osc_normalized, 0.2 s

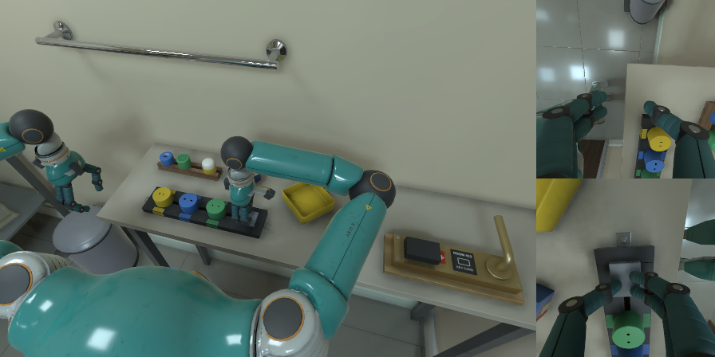R 392 -76 46, 1 1 -100, -99 10 -1, 10, tips 0 -14 144, 12 13 145, -12 13 145. L 337 336 115, 1 0 -100, 99 -10 1, 50, tips 0 34 145, 12 -33 146, -12 -33 146. Base. Camera -40 -238 705, 65 14 -75, 18 -98 -4

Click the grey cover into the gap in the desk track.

[-0.001, 0.000, -0.032, 0.000, 0.000, 0.000, 0.50, 0.000, -0.033, 0.019, 0.000, 0.037, 0.018, 0.000, 0.031, 0.012, 0.000, 0.000, 0.000, 0.000, 0.000, 0.000, 0.20, 0.000, 0.000, 0.000, 0.000, 0.000, 0.000, 0.000, 0.000, 0.000, 0.000, 0.000, 0.000]
